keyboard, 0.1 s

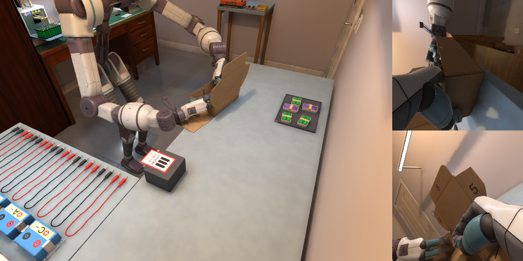R 53 667 1020, 50 12 86, 83 -34 -43, 0, tips 22 53 151, 27 66 155, 7 61 152. L 186 698 1150, 67 58 -47, 60 -3 80, 4, tips 18 -44 152, 30 -70 151, 4 -69 156. Base. Camera 1582, -1 66 75, 100 1 0

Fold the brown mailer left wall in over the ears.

R> d2 r1 w1 q2 L> a3 w6 q2 x4
